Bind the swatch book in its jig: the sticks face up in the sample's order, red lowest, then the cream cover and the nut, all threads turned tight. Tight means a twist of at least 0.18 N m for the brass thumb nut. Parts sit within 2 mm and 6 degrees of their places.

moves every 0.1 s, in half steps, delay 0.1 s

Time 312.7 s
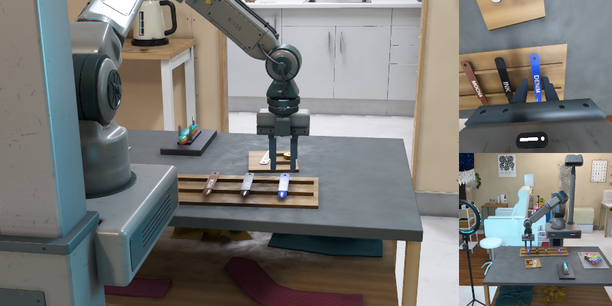C517 R529616583500600500599500486031e459504587

hold
hold
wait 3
R502510501
R502522501
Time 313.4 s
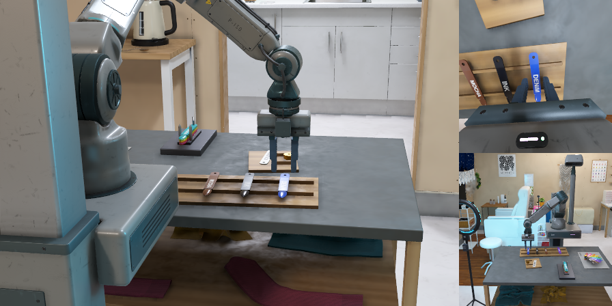C517 R529616582500600500599500486031e459504587

R502530501500498500500e508520510
R500530500e508520510
R500522500e508516507
R500514500
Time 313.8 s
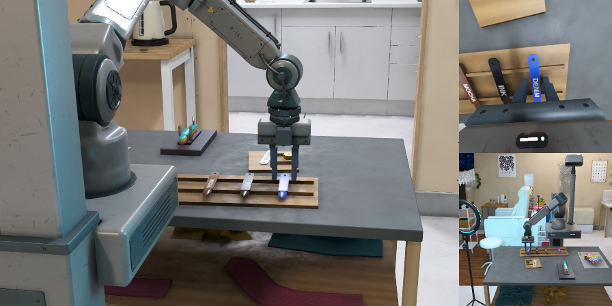C517 R529622583500600500599500487031e461508589

hold
hold
hold
R500500500500500500481
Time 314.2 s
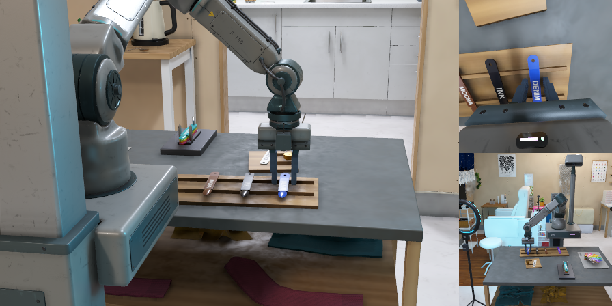C517 R529624583500600500599500487031e461509589

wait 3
R500500500500500500491
hold
hold
R500484500
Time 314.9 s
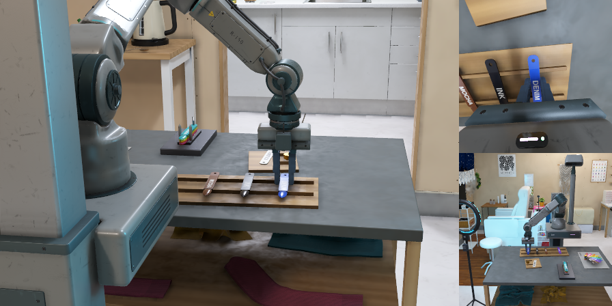C517 R529624583500600500599500487019e461509589

R497466505
R482448527
R463444550
R445458577500502500500
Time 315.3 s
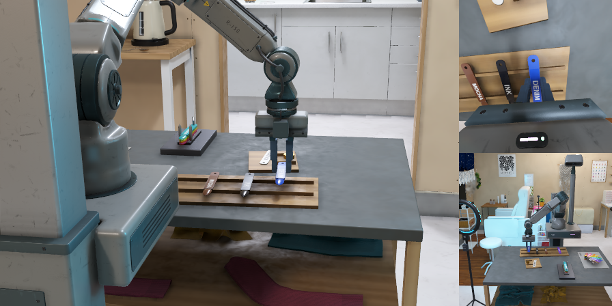C517 R526616586500600500599500487019e458505588

R434476596
R430486603500502500500e423512513
R427488603500502500500
R428488602500504500500
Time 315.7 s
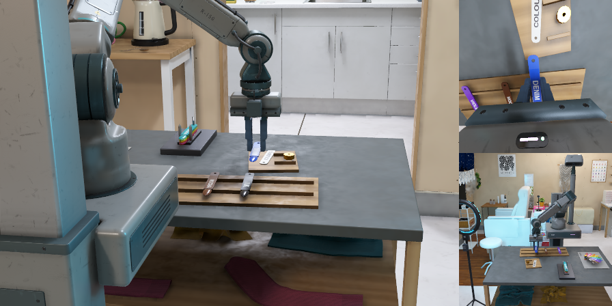C517 R512611606500600500599500486019e442504589

R430488603
R428490602502502501500
R427490603502502501500
R427490603
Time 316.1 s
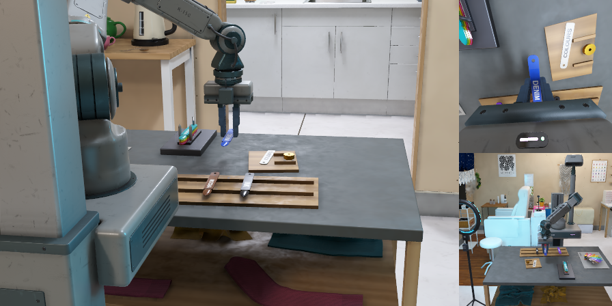C517 R497608628500600500599500484019e430508591

R429494604500502500500e462538513
R429500604e469546517
R428504602500504500500
R431506597
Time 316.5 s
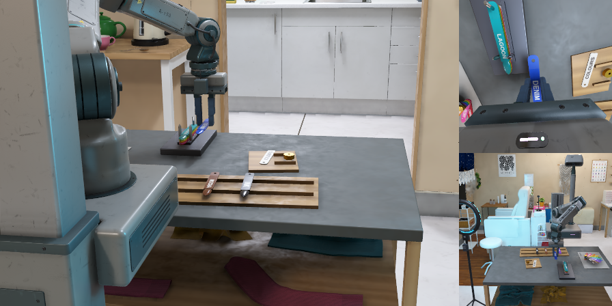C517 R481607650500600499598500482019e422515594

R438506589
R456506567
R473504542
R489500519
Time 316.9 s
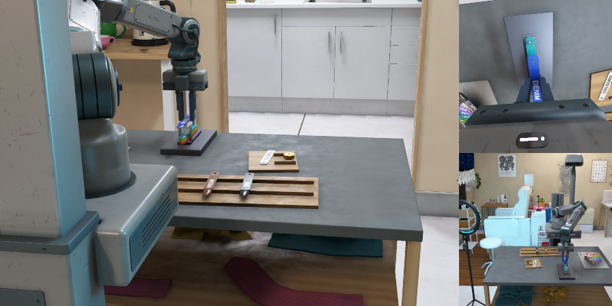C517 R469609666500600499598500481019e421524597

hold
hold
hold
R500500500
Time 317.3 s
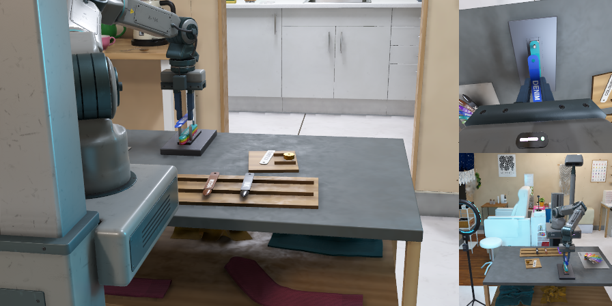C517 R468609668500600500598500481019e422526597

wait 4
R506500510
R509500519
R510504522
R509506519
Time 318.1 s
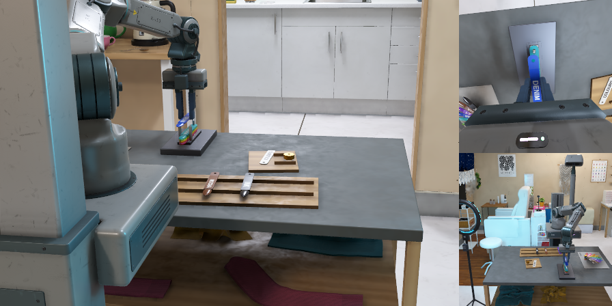C517 R470609670500600499598500481019e424527598

R506506513
R503506506
R500504504
R499504502
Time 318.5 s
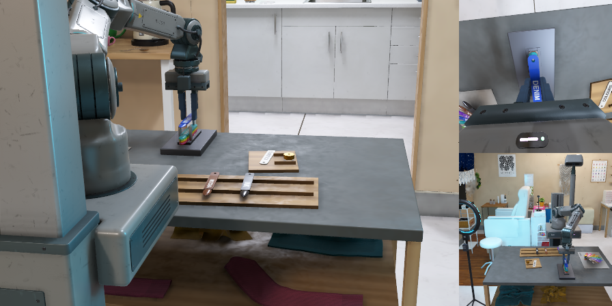C517 R471610673500600500598500481019e427530600

hold
R501502498
hold
hold
hold
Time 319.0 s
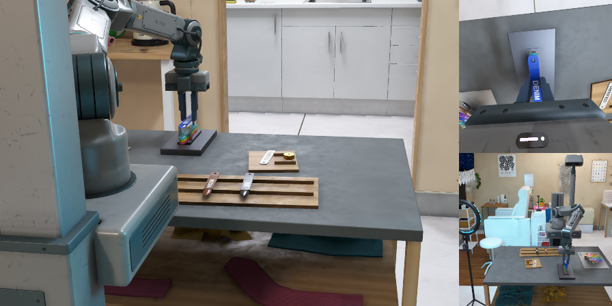C517 R471610673500600500598500481019e427530600

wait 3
R500500500
R500502500
R500506500
R500508500
R500510500
R500514500
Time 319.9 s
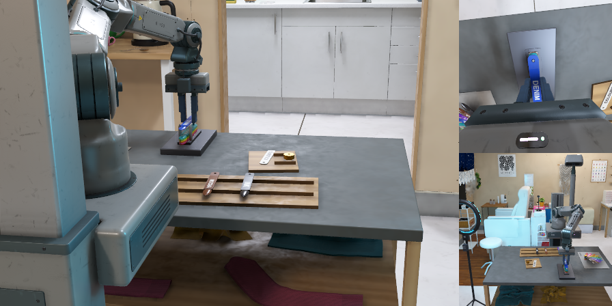C517 R471612673500600500598500481019e427531600

R500520500
R500522500
R500518500
R500510500
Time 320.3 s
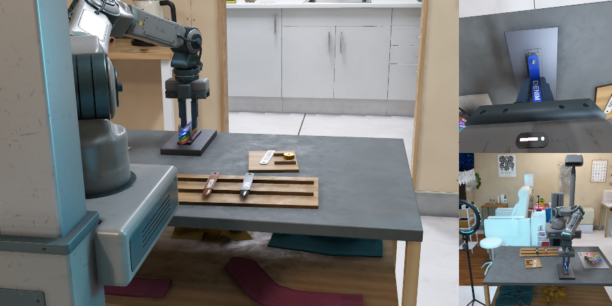C517 R470616673500600499598500481019e427533600

R500504500
hold
hold
R501500498501500498512
hold
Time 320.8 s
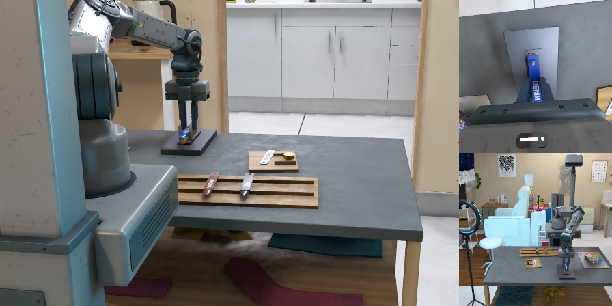C517 R470617673500600500598500481019e427534601

R500500500500500500500
hold
hold
hold
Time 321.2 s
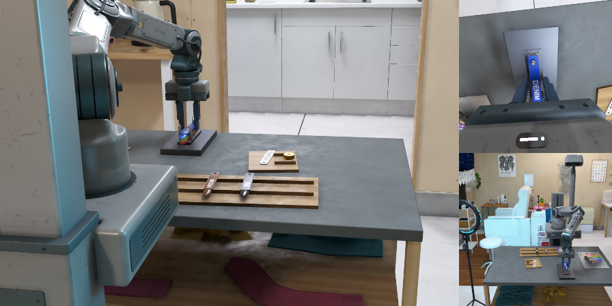C517 R471617673500600500598500481031e427533600

R500482500
R500462493e490480494
R495448462e465450481
R488448426e442426468
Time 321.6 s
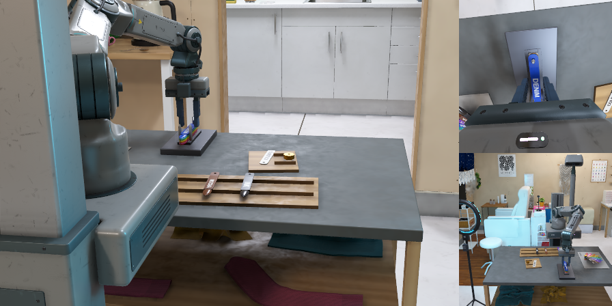C517 R471613672500600500598500481031e426531600

R483466395500498500500e431416455
R481488375500496500500e433420449
R479500367e441426447
R480500365499496502500e451432445
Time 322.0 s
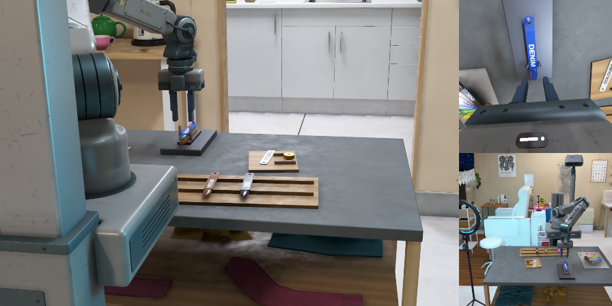C517 R468606652500600501598500482031e413515591

R482506366
R483512367498496499500
R481522368498496499500
R480530369498496499500
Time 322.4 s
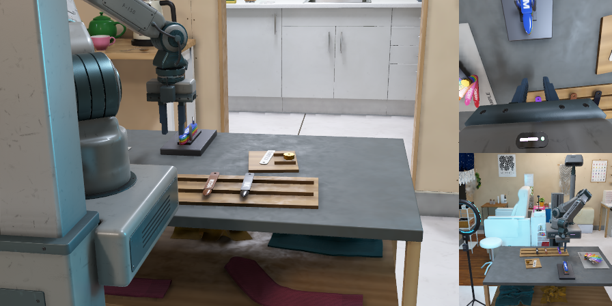C517 R464607625500600501599500484031e405501580

R482534378e493466468
R485532389498498499500e500474477
R487526416e505482487
R491518444e507488492
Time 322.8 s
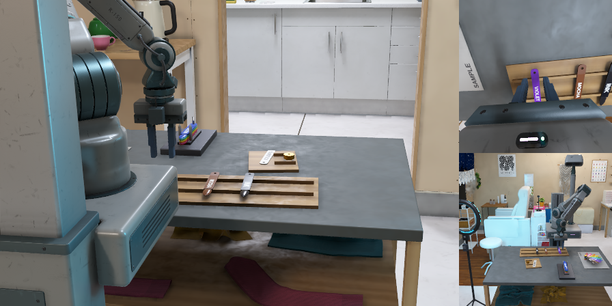C517 R460614599500600501599500487031e404493572

R496508475e504496498
hold
hold
hold
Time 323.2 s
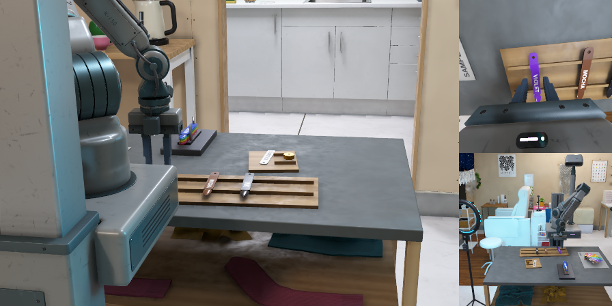C517 R459616591501600500599500487031e405491571

hold
hold
hold
R501512498
R501522498
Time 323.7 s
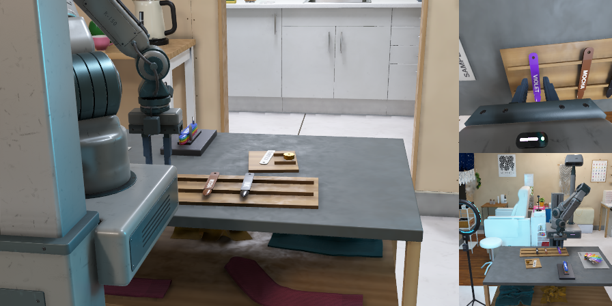C517 R459616591501600500599500487031e405491571

R500530500
R499530502
R500524500
R500514500
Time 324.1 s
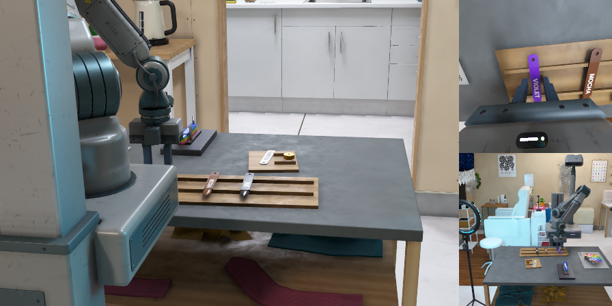C517 R459623591500600500599500487031e406495575

R500506500
hold
hold
R500500500502500501481
hold
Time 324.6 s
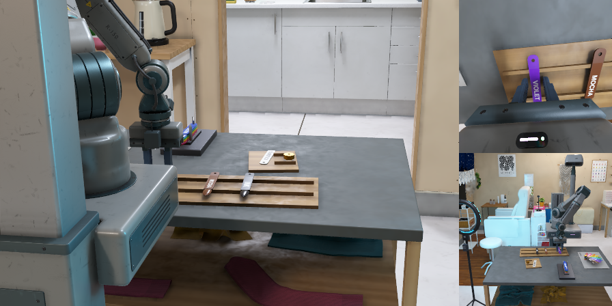C517 R459624591500600500599500487031e407496577

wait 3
R500500500500500500491
hold
hold
R500484500
R501466505e488482477
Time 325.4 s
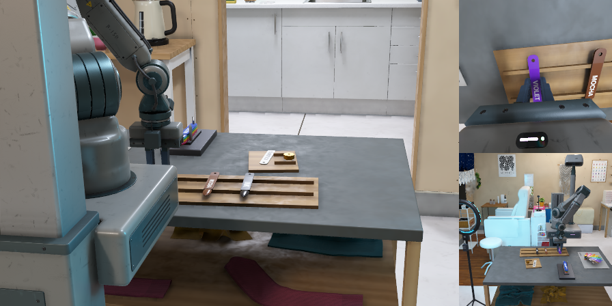C517 R459624591500600501599500487019e407496577

R504446528e483482474
R508440561
R512452593497502501500
R514470613497504501500
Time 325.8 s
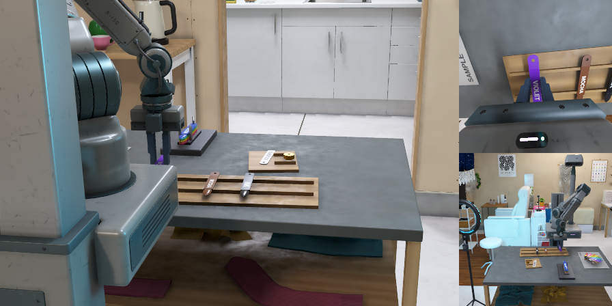C517 R460614598500600501599500487019e404492572

R518480622500504500500
R517482624e510548543
R517486624503504499500e515554546
R516490626e524558549
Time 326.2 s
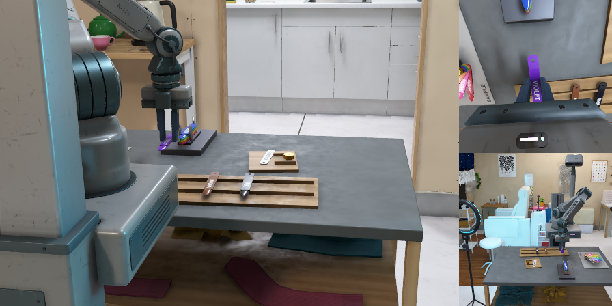C517 R463608622500600500599500485019e405501579

R516496626502504501500e535562551
R517502624
R516506619502502501500
R514506610503502499500
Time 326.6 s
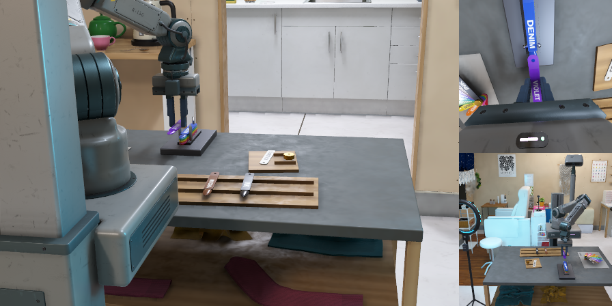C517 R466607649500600499598500482019e411514590

R509506582
R506504552
R505502524502500501500
hold
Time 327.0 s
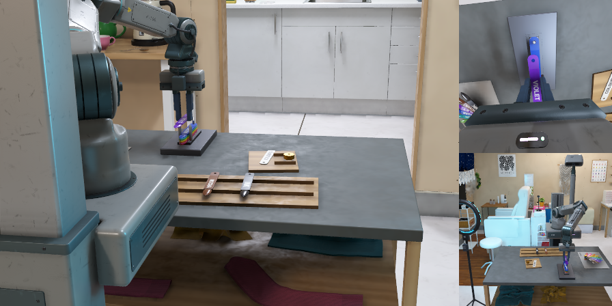C517 R468608667500600500598500481019e421524597

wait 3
R500500500
hold
hold
R506500510
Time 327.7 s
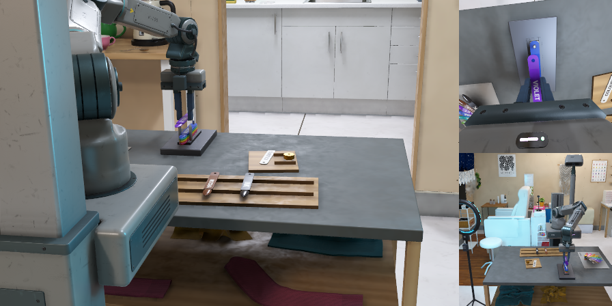C517 R468609667500600500598500481019e422525597

R508500521
R511504525
R509506519
R505506512
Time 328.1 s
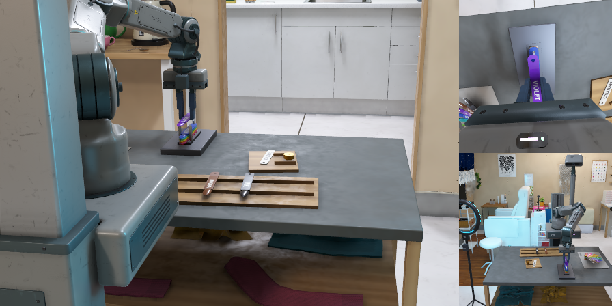C517 R470609671500600500598500481019e425528599

R502506508
R501504503
R502504501
hold
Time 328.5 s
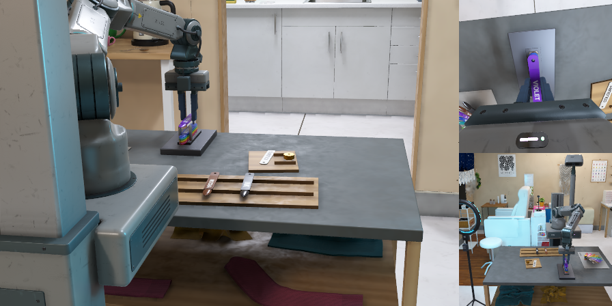C517 R471610673500600500598500481019e427530599

hold
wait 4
R500502500
R500504500
R500506500
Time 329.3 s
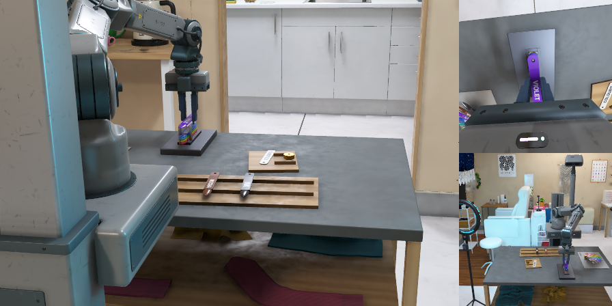C517 R471611673500600500598500481019e427530600

R500506500
R500510500
R501514498
R501518498
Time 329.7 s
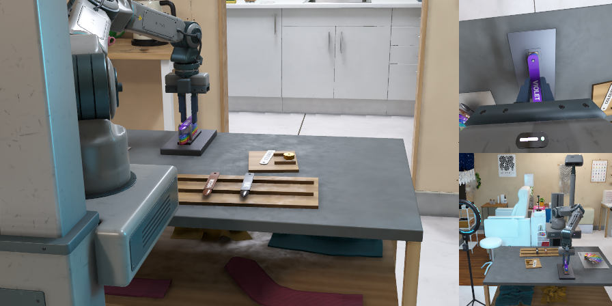C517 R471612673500600500598500481019e427531600

R500518500
R500514500
R500508500
R500504500
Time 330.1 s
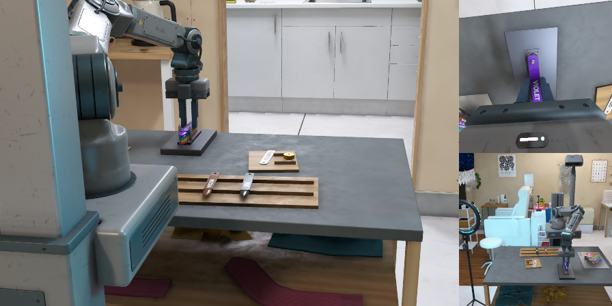C517 R471616673500600500598500481019e427532600

hold
hold
R500500500500500500512
hold
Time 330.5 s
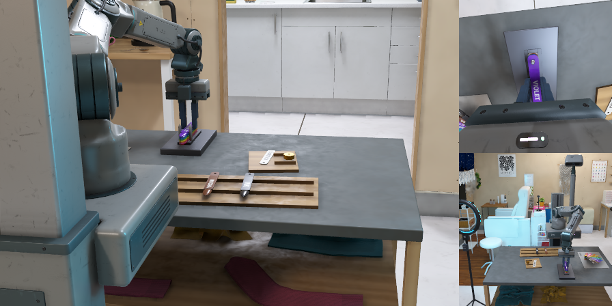C517 R471616673500600500598500481019e427533600

hold
hold
hold
hold
R500484500
